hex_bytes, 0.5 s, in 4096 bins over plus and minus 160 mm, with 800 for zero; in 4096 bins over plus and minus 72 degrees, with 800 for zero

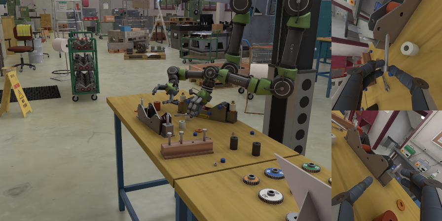R -35 496 1809, -58 21 -79, -67 -66 33, 61, tips 0 -39 145, 12 38 147, -12 38 147. L 127 509 1543, -55 60 -59, 24 78 58, 9, tips 0 13 145, 12 -13 146, -12 -14 146. Base. Camera 595, 0 30 95, 100 0 0

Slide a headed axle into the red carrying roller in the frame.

6C48485F46F27749EA8478008008008008008008008008009BE9857257A976D5D3FFF800800800800800800800800800800800800
